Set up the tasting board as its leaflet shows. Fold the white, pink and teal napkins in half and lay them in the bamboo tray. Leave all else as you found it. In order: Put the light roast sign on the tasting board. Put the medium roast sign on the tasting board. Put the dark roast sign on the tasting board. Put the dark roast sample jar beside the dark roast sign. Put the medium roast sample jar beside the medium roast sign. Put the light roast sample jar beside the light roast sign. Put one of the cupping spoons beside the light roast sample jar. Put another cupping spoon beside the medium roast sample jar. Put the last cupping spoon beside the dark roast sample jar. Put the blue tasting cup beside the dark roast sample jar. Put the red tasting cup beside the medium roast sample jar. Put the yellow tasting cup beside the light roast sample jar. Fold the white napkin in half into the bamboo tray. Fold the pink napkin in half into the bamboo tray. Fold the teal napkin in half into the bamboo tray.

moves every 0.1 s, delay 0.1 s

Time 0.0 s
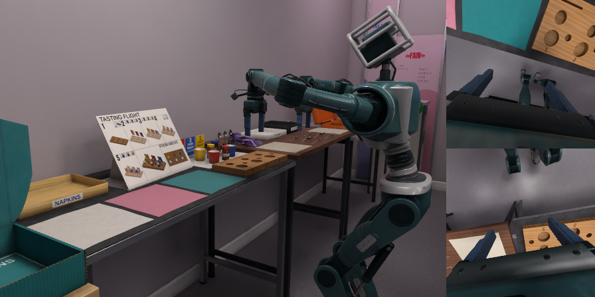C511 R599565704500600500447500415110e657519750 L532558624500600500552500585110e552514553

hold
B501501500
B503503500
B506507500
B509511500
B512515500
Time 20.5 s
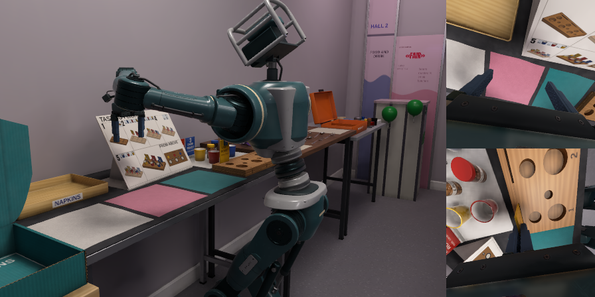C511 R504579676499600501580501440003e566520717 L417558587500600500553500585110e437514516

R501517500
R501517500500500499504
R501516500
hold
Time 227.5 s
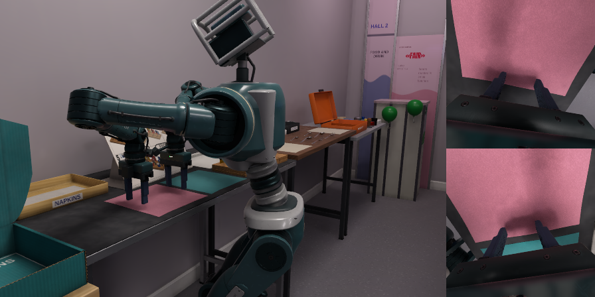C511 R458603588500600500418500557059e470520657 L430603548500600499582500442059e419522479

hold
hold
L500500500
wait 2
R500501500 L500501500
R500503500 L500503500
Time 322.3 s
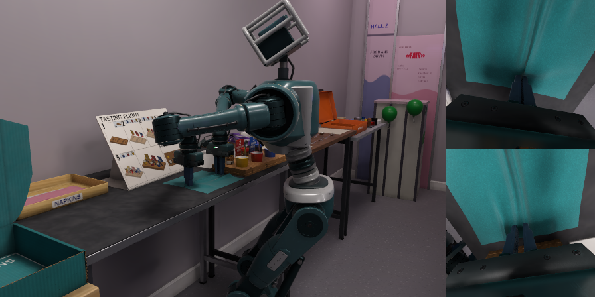C511 R498603642499600500420499560011e510525712 L468606604499600499581500441002e460541531

R500495500500500500525 L500492501
R500497500 L501491500
R500498500 L501491500
L500491500
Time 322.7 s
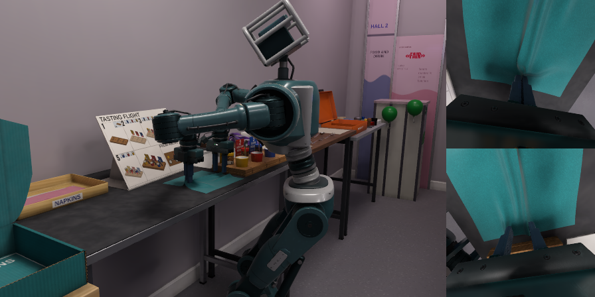C511 R498601641499600500420499560036e510524712 L468602604499600499581500441002e459539531

L500493501
L500495501
L500497500
hold
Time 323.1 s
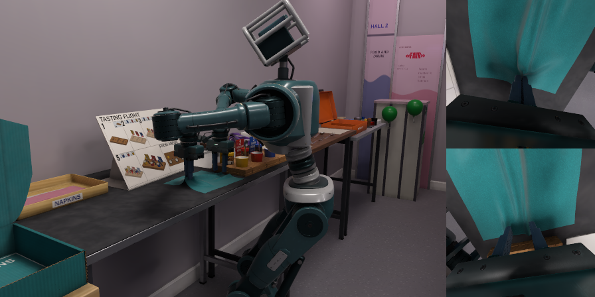C511 R498600641499600500420499560036e510524712 L468599605499600499581500441002e459538531

hold
hold
hold
hold
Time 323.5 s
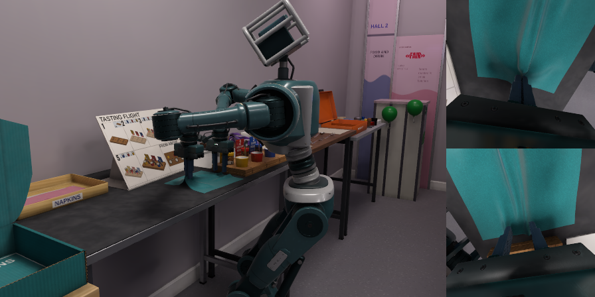C511 R498601641499600500420499560036e510524712 L468599605499600499581500441002e459538531

hold
hold
R500500500502500503494
R499500500504500506488
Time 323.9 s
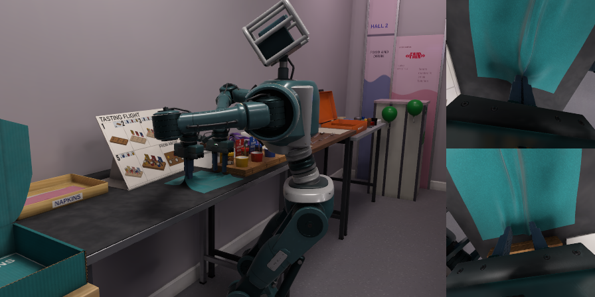C511 R498601642499600501420499560036e510524712 L468599605499600499581500441002e459538531

R500501500506500508500
R500503501508500510500
R500504501509500511500
R499504501508500511500
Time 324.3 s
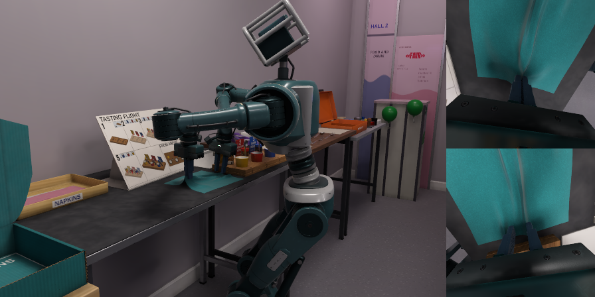C511 R498601642488599509421485559024e506523708 L468599605499600499581500441002e459538531

R499505501505500508500
R500506500503500505500
R500506500
R500505500
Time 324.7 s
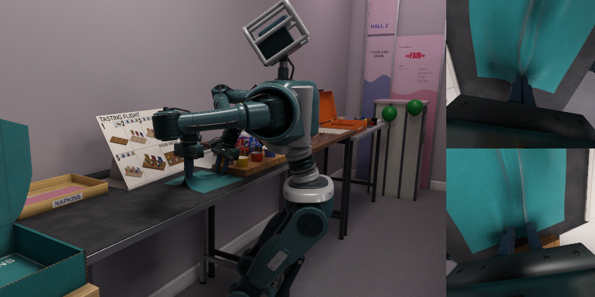C511 R497604642475595518424469557024e501525702 L468599605499600499581500441002e459538531

R500504500
R500504501500500499500
R500504501498500496500e503497503
R500505500496500494494e506497509
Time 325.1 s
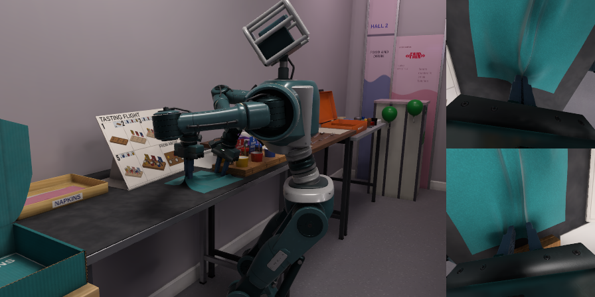C511 R497604642476595518424470557024e500525702 L468599604499600499581500441002e459538531

R501505500495500493500e509502512
R501505500495500492500e510505513
R499505500495500492500e509503512
R499505500494500493500e509501511
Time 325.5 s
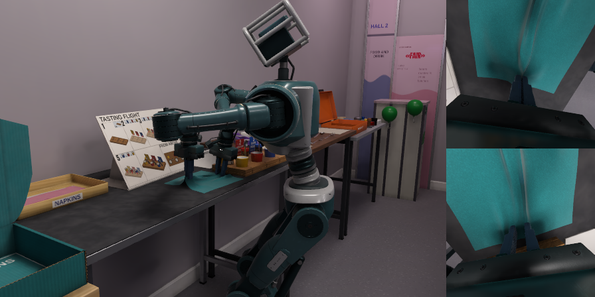C511 R498605642487599510421483559017e504525706 L468599605499600499581500441002e459538531

R499505500494500493500
R499505500495500493500
R499504500496501494503
R499504500496501496500
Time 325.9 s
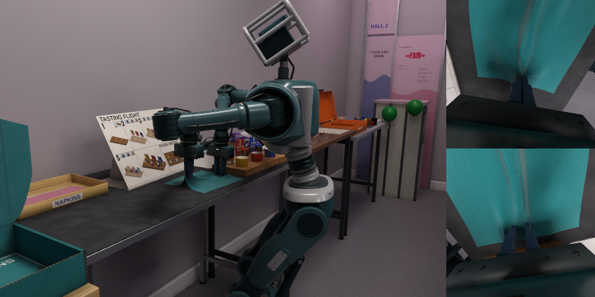C511 R498606642497600502420496560018e508525710 L468599605499600499581500441002e459538531

R499504500498500498500
hold
hold
hold
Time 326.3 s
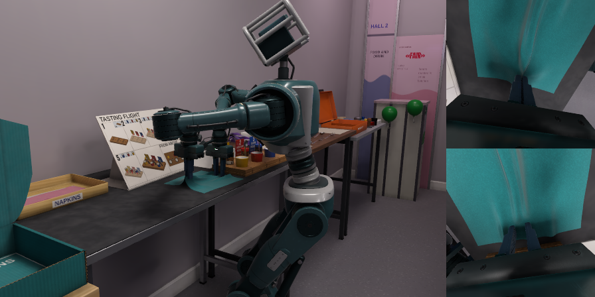C511 R497606642500600500420500560020e509526711 L468599605499600499581500441002e459538531

L500498500
L500497500499500500500
L500495500498501501500
L500494500498501501500
L500492500498501501500
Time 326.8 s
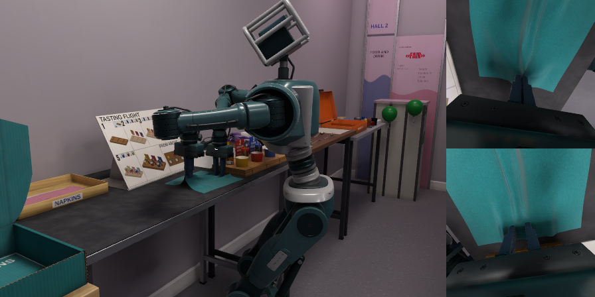C511 R497606642500600500420499560020e509526711 L468597604498600498581500441002e459537532

L501491499497501501500
L501491499497501501500
L500492500498501502500
L500493500498501501500
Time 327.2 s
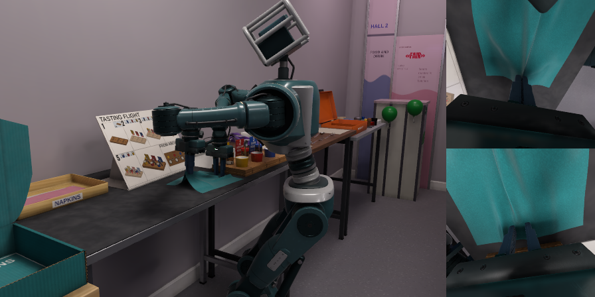C511 R497606642500600500420499560020e509526711 L468594604497600494580499440002e459534533

L500494500498501501500
L499496499
L499498499
L499499499499500500500
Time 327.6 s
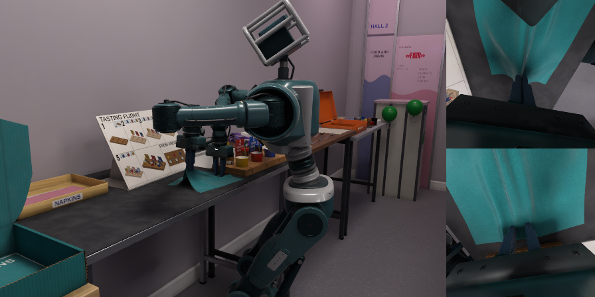C511 R497606642500600500420499560020e509526711 L469591604495600492579499438002e458532535

hold
hold
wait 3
R500500499
R500496499
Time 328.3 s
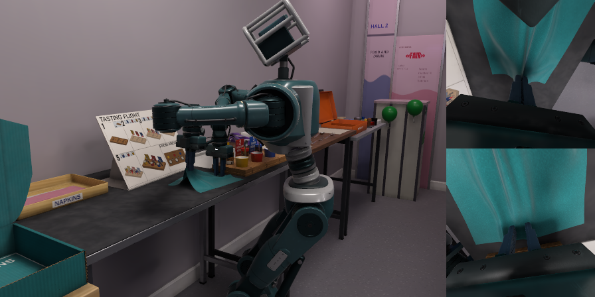C511 R497606642499600500420499560020e509526711 L469591604495600492579499438002e458532535

R500493499499500500497
R500492499500500500512 L500499500
R499494498 L501497501
R497496497 L501496501
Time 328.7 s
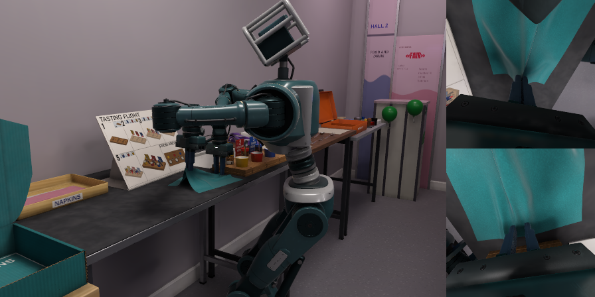C511 R497603641500600500420500560018e509524712 L468591604495599491579499439002e458532535

R498498497 L501495502
R498499497 L501495502
hold
hold
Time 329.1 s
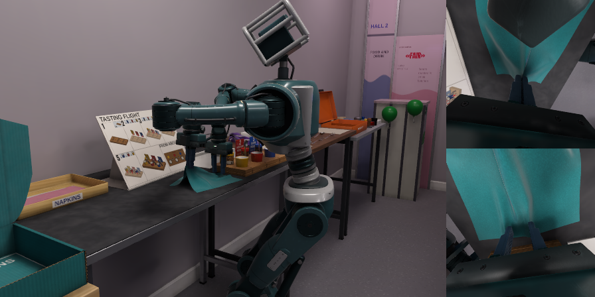C511 R497602640500600500420500560033e508524710 L469589605495600492579499438002e458531536

hold
hold
R497500497500499500517
R494501496500497500500
R495502497
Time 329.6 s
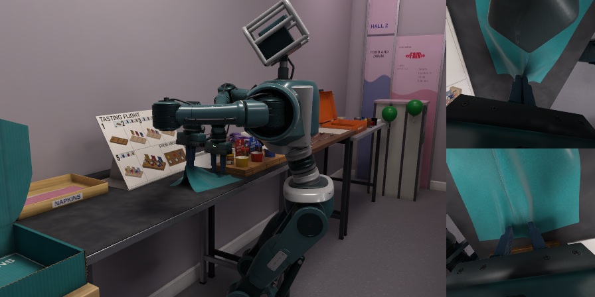C511 R496602639500600500420500559036e508524710 L469588605495599491579499439002e458531536

R498503499
R500505500
R500507500
R500508500
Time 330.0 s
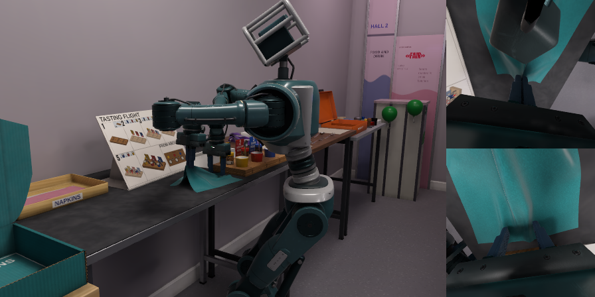C511 R495603639500600500418500558050e507525709 L469588605495599491579499438002e458531536

R501507500
R500505500
R500504500
hold
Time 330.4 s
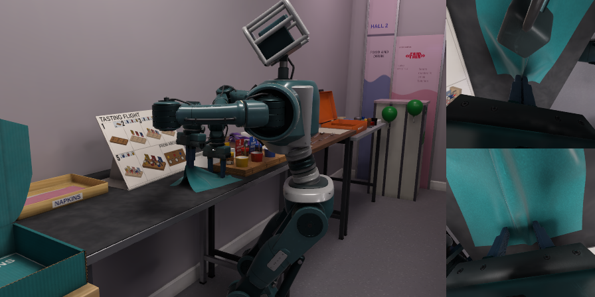C511 R495606639500600500418499558050e506526709 L469588605495599491579499438002e458531536

R500504500499500499494
hold
hold
hold
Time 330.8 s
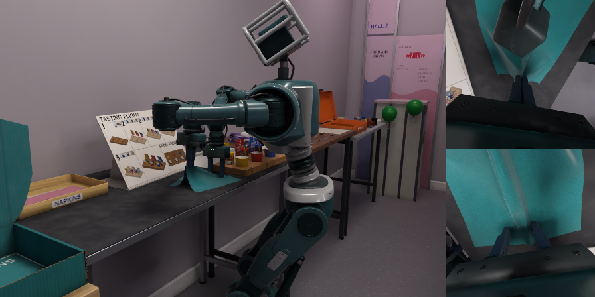C511 R494606639499600500419500558044e507526709 L469588605495599491579499439002e458531536

R502504499500500499495
hold
R502504500499500499495
hold
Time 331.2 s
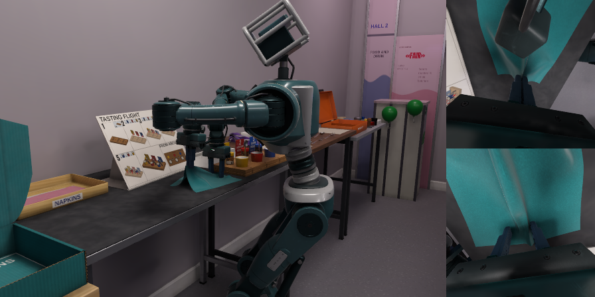C511 R494606639499600500419499558036e506526709 L469588605495599491579499439002e458531536

R502504500500500499494
hold
R502504500500500499495
hold
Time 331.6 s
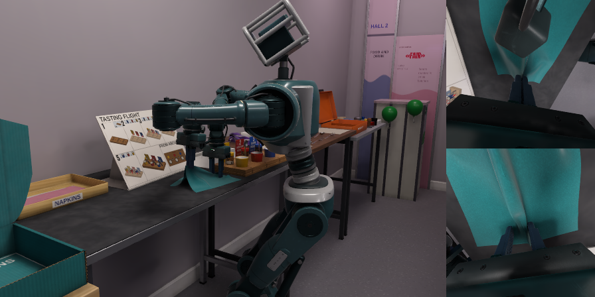C511 R494606639499600500419499558027e506526709 L469588605495599491579499439002e458531536

R501504500500500499495
hold
R501504500499500500495
hold
